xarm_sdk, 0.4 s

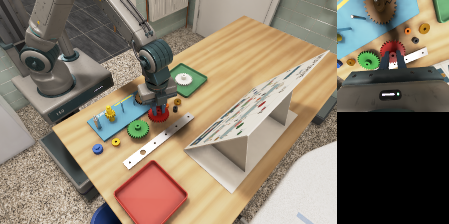R 559 140 60, 0 1 -100, 45 89 1, 19. Base. Camera 885 -178 617, -41 47 -78, 74 68 1
arm.set_servo_cartesian([559.4, 140.3, 59.9, 179.4, -0.5, 153.5])
arm.set_gripper_position(145)
base.move(0.0, 0.0, 0.0)

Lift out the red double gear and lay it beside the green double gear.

arm.set_servo_cartesian([559.2, 140.0, 52.8, 179.4, -0.5, 153.5])
arm.set_gripper_position(0)
base.move(-0.1, 0.0, 0.0)
